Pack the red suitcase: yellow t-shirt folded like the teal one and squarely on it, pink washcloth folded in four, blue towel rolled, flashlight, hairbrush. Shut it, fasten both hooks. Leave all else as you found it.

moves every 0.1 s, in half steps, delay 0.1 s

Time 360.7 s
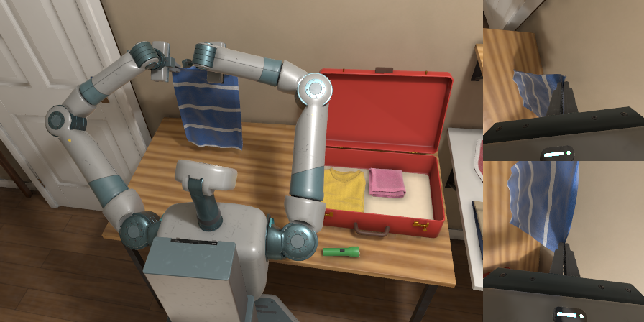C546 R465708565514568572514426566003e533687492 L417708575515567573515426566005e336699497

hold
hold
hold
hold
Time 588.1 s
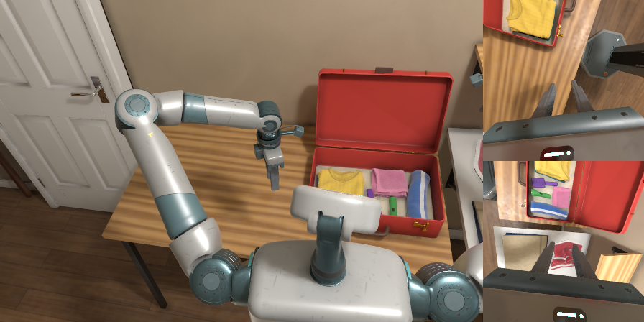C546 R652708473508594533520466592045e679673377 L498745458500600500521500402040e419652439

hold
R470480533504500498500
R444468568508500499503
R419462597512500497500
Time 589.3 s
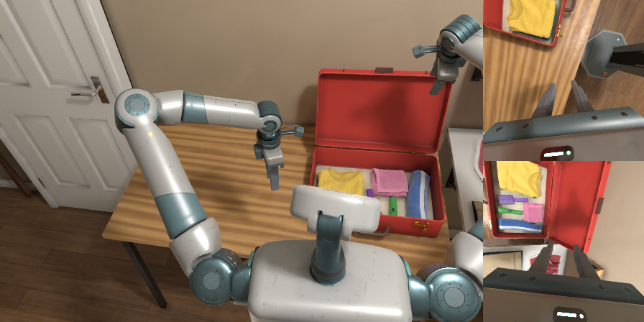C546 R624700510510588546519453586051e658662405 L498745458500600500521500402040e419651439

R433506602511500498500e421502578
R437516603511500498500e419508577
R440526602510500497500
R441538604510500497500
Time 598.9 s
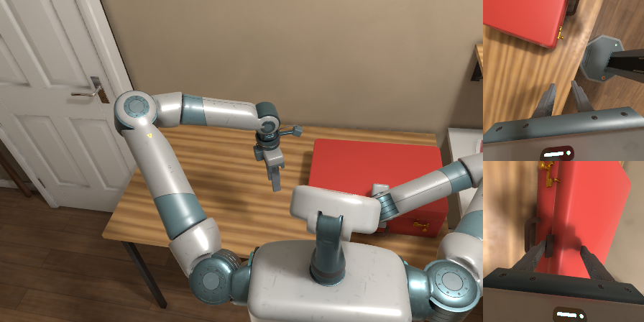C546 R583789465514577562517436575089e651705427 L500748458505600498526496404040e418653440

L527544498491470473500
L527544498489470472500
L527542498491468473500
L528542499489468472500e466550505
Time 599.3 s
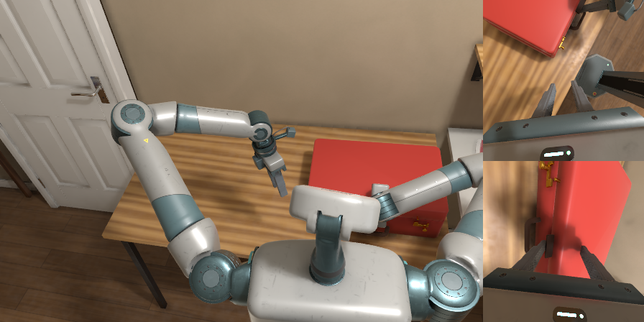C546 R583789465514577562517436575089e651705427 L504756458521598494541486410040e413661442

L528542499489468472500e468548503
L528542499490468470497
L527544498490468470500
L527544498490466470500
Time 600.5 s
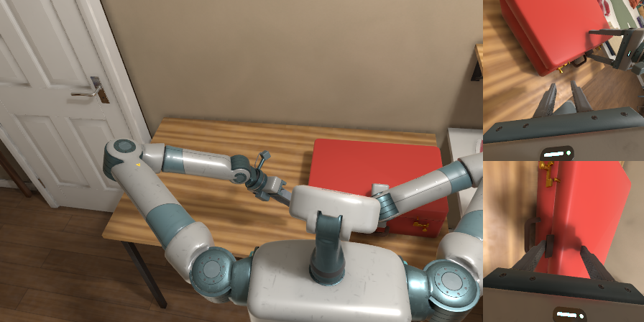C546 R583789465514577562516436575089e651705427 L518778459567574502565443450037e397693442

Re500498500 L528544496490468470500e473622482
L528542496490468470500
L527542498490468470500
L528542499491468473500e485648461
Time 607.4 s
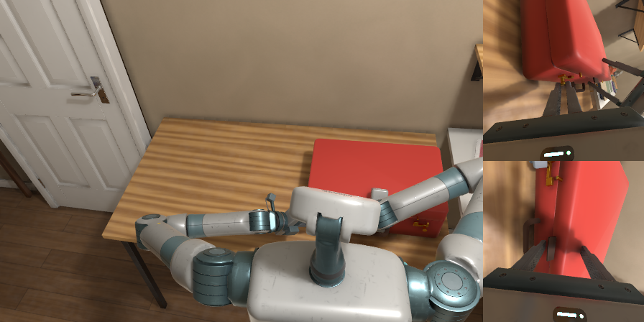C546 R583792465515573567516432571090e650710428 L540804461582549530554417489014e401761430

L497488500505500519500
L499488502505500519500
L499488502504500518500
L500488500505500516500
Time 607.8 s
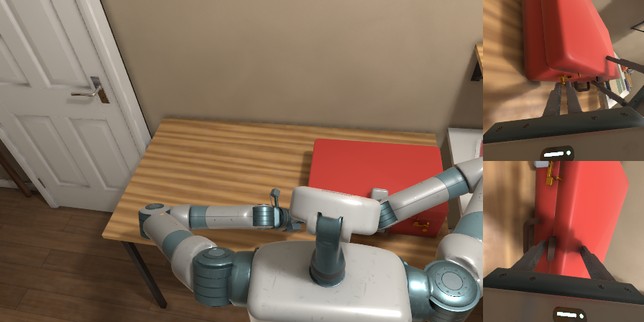C546 R583792465515573567516432571090e650710428 L540802461575558531564424487014e404756436

L500490500505500516500
L502490501507500518500
L503488500505502519500
L503488500505502519500
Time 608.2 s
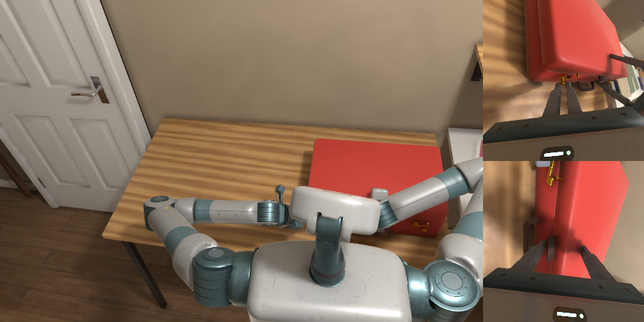C546 R583792465515573567516432571090e650710428 L540801461568565533572432485014e408753441

L504488501504502518500
L506490499505500516500e537476533
L506490499505500516500e537476533
L507488500505500516500
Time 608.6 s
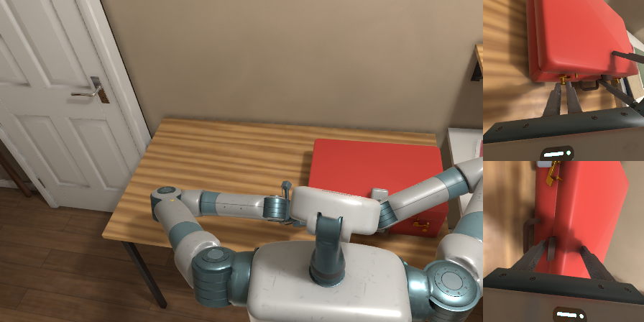C546 R583792465515573567516432571090e650710428 L540799461560572535579441483014e414749446

L508490499504502518500
L508490499504502518500
L508490499505502519500
L510492497505502516500
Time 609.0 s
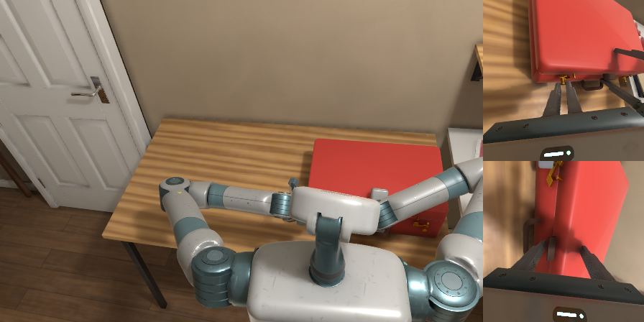C546 R583792465515573567516432571090e650710428 L540798461552577536585451482014e421745452

L511492498505502516500
L511494498504500518500
L511494498504500518500
L512494497504500518500
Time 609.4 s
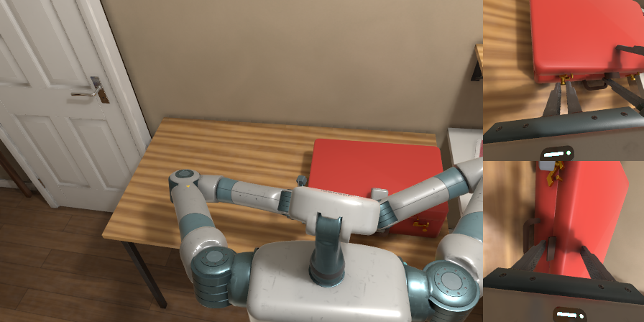C546 R583792465515573567516432571090e650710428 L541797461543582539590462481014e429742456

L512494497504502518500
L514494498504502518500
L514496498504502518500
L514496498504502518500
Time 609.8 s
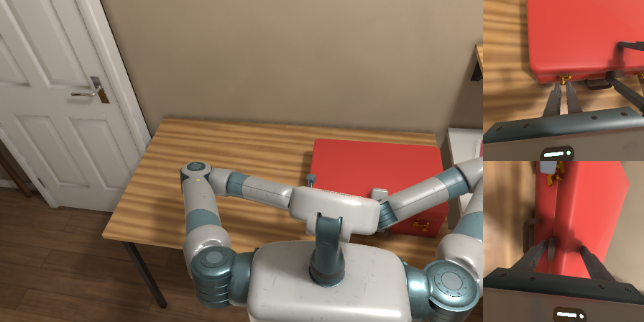C546 R583792465515573567516432571090e650710428 L542796460533585541594473480014e439738460

L514496498504502518500e557476518
L515498496504502518500
L514500498504502518500
L512502497502500514500
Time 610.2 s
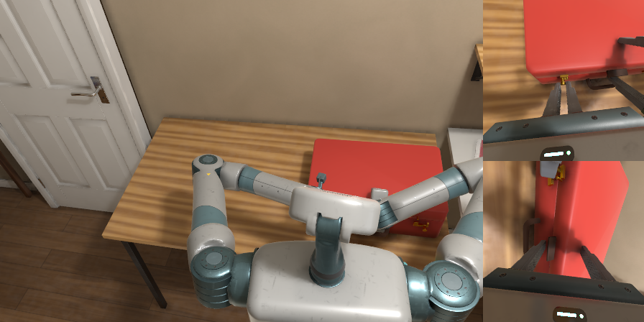C546 R583792465515573567517432571091e650710428 L543795460523587543597485479014e448734463

hold
L508504499
L506504499498502499500
hold
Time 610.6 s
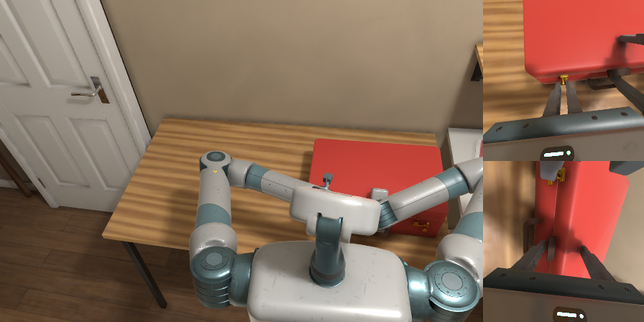C546 R583792465515573567517432571091e650710428 L544794460518588545597490480013e454732465

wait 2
L508506499
L511508498497504498500
L513508500
hold
R499526494 L516508499
hold
L517506498
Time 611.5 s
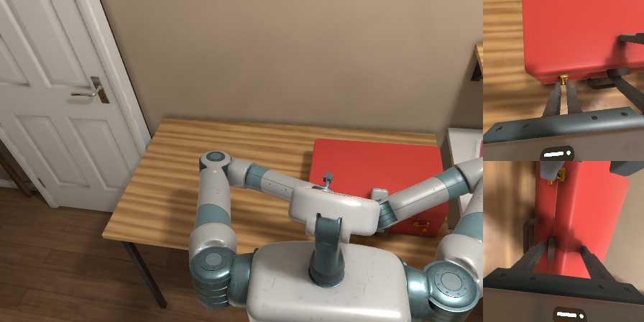C546 R583792465515573567516432571091e650710428 L544794460518588544597491479013e455732465

L502500501500500500500
hold
hold
hold
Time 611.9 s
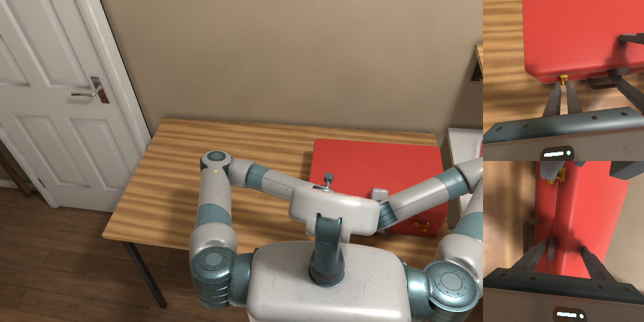C546 R583792465515573567517431571091e650710428 L544794460517588544597491479013e455732465

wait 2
R503520490
R505514486 L503500500501500498510
R508506483 L503500500501500498505
R509502482 L501502498498500499504
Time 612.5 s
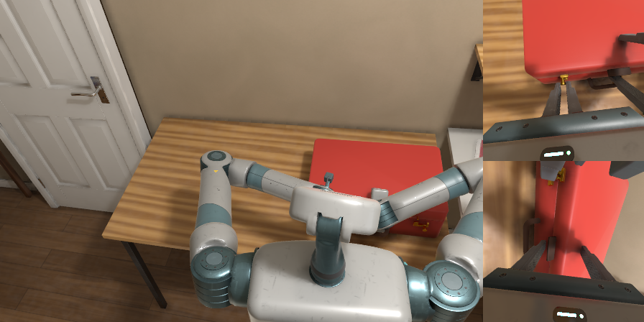C546 R583792465515573567516432571090e651710428 L544794460517588544597491479024e455732465

R511496478
R510492480
R506492485
hold
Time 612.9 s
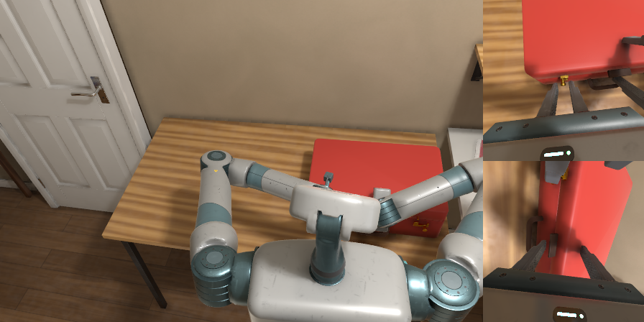C546 R584791463514576564516435574089e653708426 L544795460517588544597491480028e455732465

hold
hold
hold
R500498497
hold
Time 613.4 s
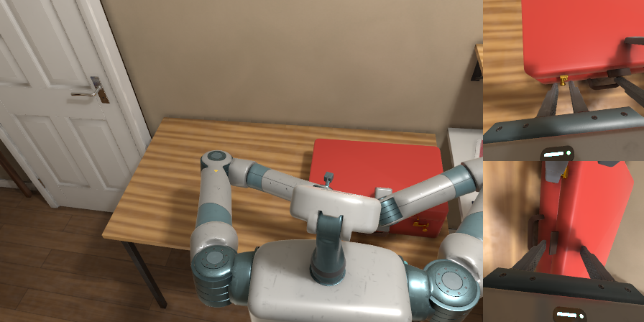C546 R584790462514577563516436575089e653707425 L544795460517588544597491480028e455732465

hold
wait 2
R496500499 L497500498
hold
hold
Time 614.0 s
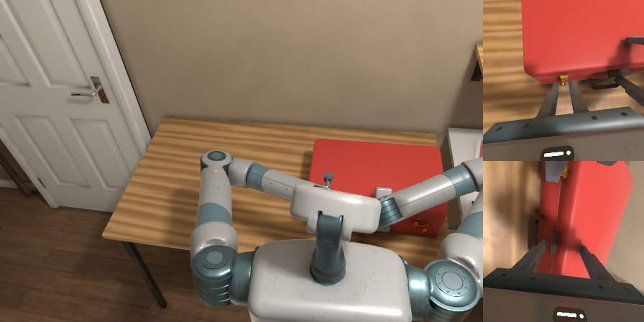C546 R584790462514577563516436575089e653707425 L544795460517588544597491480028e455732465

hold
L498498499
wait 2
R508490486492506511496 L498480493
R519478475483512522492 L498462486497502500500
R528470466477518533500 L497446480496502502500
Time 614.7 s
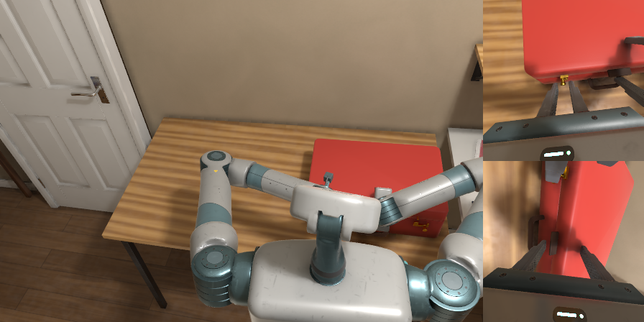C546 R584790462513577562517437575085e654707425 L544794460517588544597491480028e455732465

R531466463478518536496 L499444482494502501500
R529468465478520536500 L499446484494500501500
R528470466479520534496 L498452489494500501500e504466505
R527474468479520534500 L497458490494500501500e501466506
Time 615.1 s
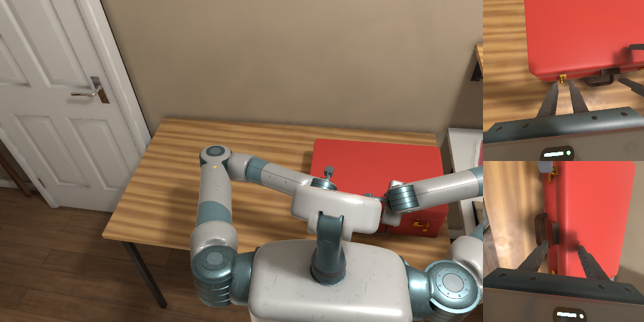C546 R590785456503586551536452580077e667702411 L544786458518589541597491479028e455727466

R526478469480520533496 L499462492494502501500
R527484471480522533500 L500470493494502501500
R526486472481522531496e546496417 L501476496494500501497
R528490473481522531500 L503484500494500501500
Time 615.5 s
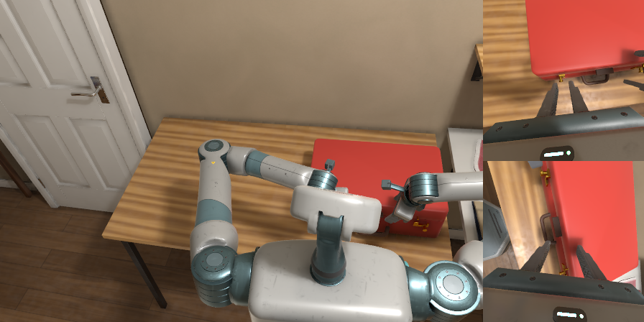C546 R594782451492591540553470579069e677700395 L544779456517591538597490478028e456722467

R528494473484524531497 L506490502
R528496473485526529500 L511494506496500502500
R527496475485528529497 L516494509497500500497
R527496475484528528500 L520494513496502499500
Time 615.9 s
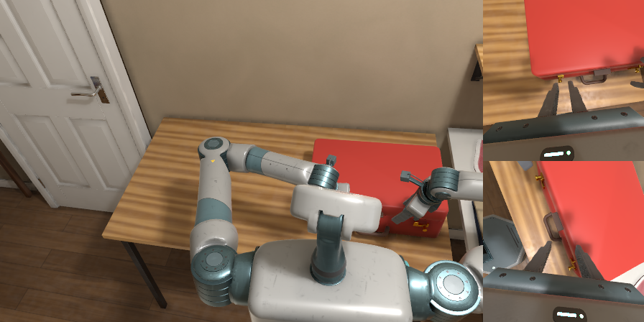C546 R599781447480592533568488573062e683701381 L545777457517592535597490479025e456720467

R527498475484530528496 L522494517496502499500
R527498475487532528500 L525496519
R527498478487532528497 L527496521497500500500
R529496479487532528500 L529496522497500500500
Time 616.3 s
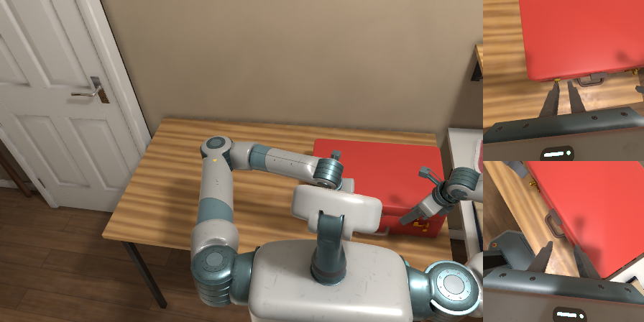C546 R604781443470591530579506560055e687704369 L549777460517593533597490478022e458720467

R529496482487532528497 L529496522496500499496
R526496485487530528500 L527496521
R527498488488528529500 L525498519
R526500492488526529500 L522498517
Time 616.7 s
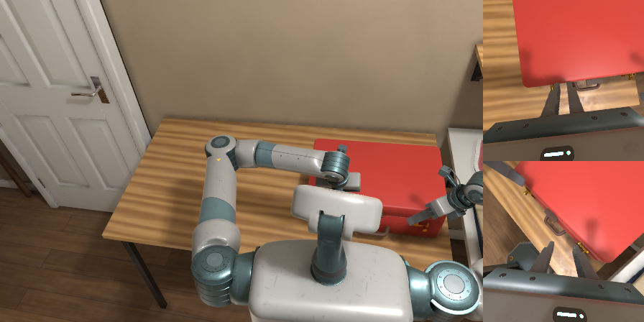C546 R609780440461588529587524544049e689707357 L554776463517594531597490479018e462719467

R528504493490526530496 L522498517500500500500
R528508493490526530500 L521500516
R529512495490524530500 L521500516497500500497
R526516495489524532500 L520502517
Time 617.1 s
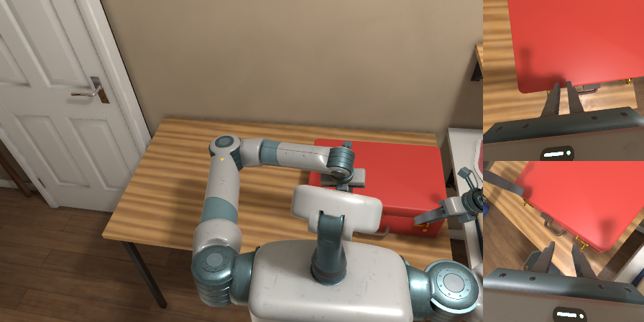C546 R614781439451582530587541528045e690709348 L558776466516594530597490479018e465719467

R526520495489524532497 L521502516
R525526497490524533500 L518504516
R528530496491524531500 L519506515
R526534495491522531500 L518508516
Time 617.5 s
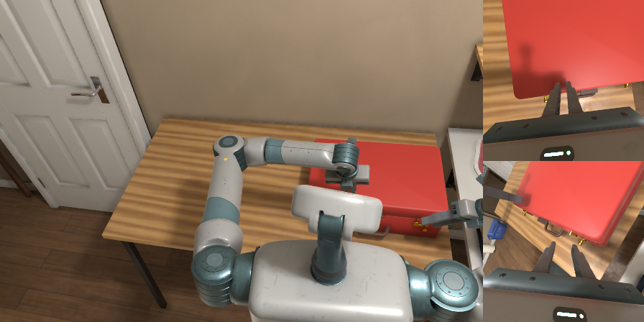C546 R619784439441574533580558514042e690711341 L562777469516594529597490479015e468720467

R527534498491522531496 L519508515500500500497
R527538498490522533500 L518508516
R527540498492524534500 L519508515
R527542498492524534500 L518510516
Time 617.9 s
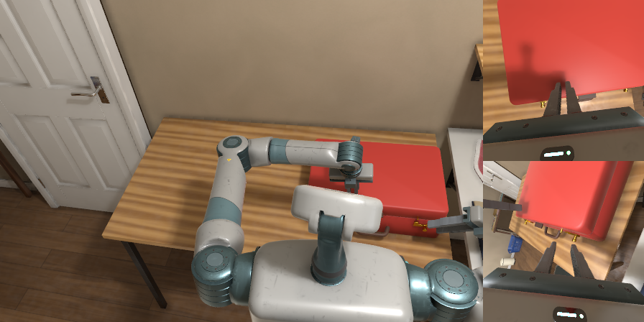C546 R624791438432564537569573501038e690712339 L565779472516594529597490479012e471720467

R526540499493522532500 L516510515
R517528500495516524500 L510506510
L505502504
R500502500
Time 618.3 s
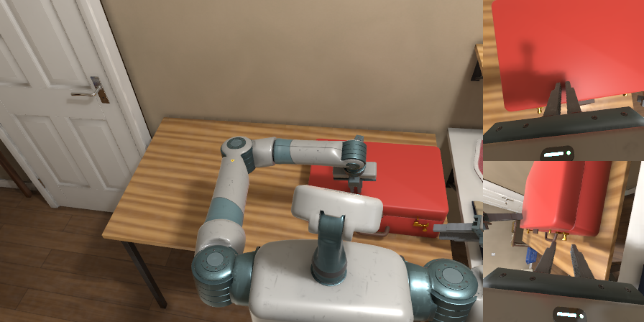C546 R628798438426552543553584489038e690714340 L568781475516594529597490479012e473722466

hold
hold
hold
hold
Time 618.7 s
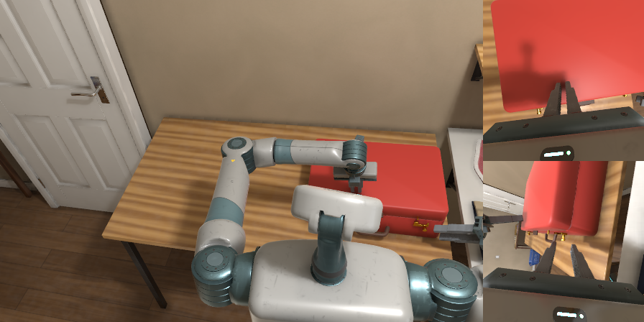C546 R629798439426551544552585488038e690714341 L569781475516594529597490479012e473722466

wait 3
R498496499 L498504499
L498512499
L498522499
L498524499
L498524499
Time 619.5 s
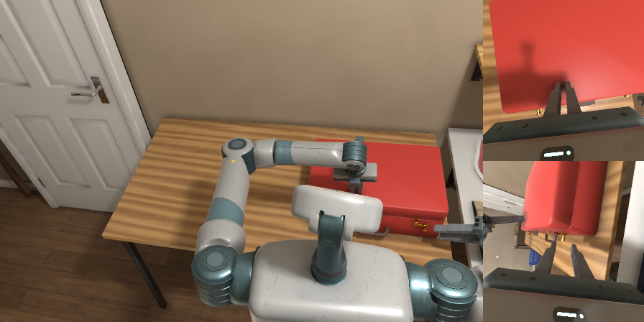C546 R629798439426551544552585488038e690714341 L569782475516594529597490479012e473723466

L498526499
L498524499
L498522499
L498520499
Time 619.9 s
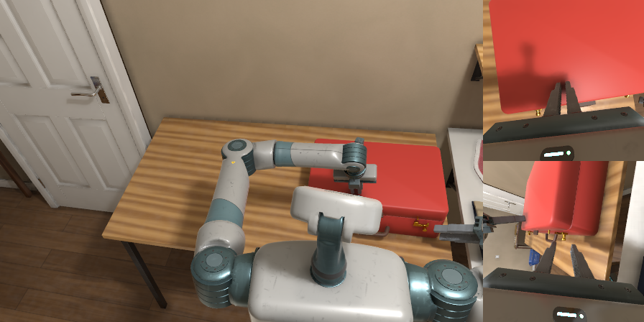C546 R628798438426551544552585489038e690714341 L569783475516594530597490479012e474723466

hold
hold
hold
R484508508500500500496 L498518499
R471518518
